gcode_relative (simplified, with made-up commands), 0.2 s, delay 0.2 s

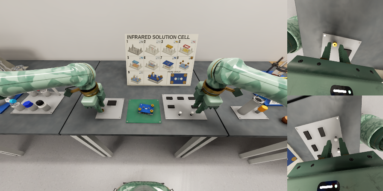R 460 -251 68, 1 0 -100, -100 0 -1, 24. L 479 220 37, 1 -1 -100, 100 -1 1, 25. Base. Head 1 49. Camera 192 1 461, 66 1 -75, 1 -100 0

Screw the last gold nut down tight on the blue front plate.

T2 G91 G1 X-0.3 Y0.0 Z-3.4
